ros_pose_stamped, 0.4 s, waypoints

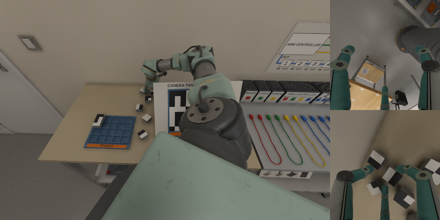R 463 -653 54, 19 -36 -91, -43 81 -41, 60, tips 0 -37 147, 33 19 146, -33 19 147. L 354 382 408, 0 0 -100, 0 -100 0, 142, tips 0 82 147, 71 -41 147, -71 -41 147. Base. Head -62 50. Camera 61 -69 670, 30 -56 -77, -88 -48 0
right_pose: {position: {x: 0.4633, y: -0.6526, z: 0.0544}, orientation: {x: -0.237, y: 0.949, z: -0.202, w: 0.049}}
right_gripper: {position: 0.0597}
right_thumb: {thumb_x: 0.0000, thumb_y: -0.0375, thumb_z: 0.1466}
right_index: {index_x: 0.0331, index_y: 0.0191, index_z: 0.1464}
right_middle: {middle_x: -0.0329, middle_y: 0.0188, middle_z: 0.1467}
left_pose: {position: {x: 0.3538, y: 0.3825, z: 0.4078}, orientation: {x: 1.000, y: 0.000, z: -0.001, w: 0.000}}
left_gripper: {position: 0.1421}
left_thumb: {thumb_x: 0.0000, thumb_y: 0.0820, thumb_z: 0.1466}
left_index: {index_x: 0.0711, index_y: -0.0411, index_z: 0.1465}
left_middle: {middle_x: -0.0711, middle_y: -0.0410, middle_z: 0.1465}
base: {forward: 0.0000, left: 0.0000, turn_left: 0.000}
head: {pan: -1.074, tilt: 0.874}

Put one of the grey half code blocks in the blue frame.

right_pose: {position: {x: 0.4636, y: -0.6522, z: 0.0398}, orientation: {x: -0.237, y: 0.949, z: -0.202, w: 0.049}}
right_gripper: {position: 0.0473}
right_thumb: {thumb_x: 0.0000, thumb_y: -0.0308, thumb_z: 0.1452}
right_index: {index_x: 0.0266, index_y: 0.0148, index_z: 0.1450}
right_middle: {middle_x: -0.0260, middle_y: 0.0146, middle_z: 0.1452}
left_pose: {position: {x: 0.3539, y: 0.3824, z: 0.4078}, orientation: {x: 1.000, y: 0.000, z: -0.001, w: 0.001}}
base: {forward: 0.0001, left: 0.0000, turn_left: 0.000}
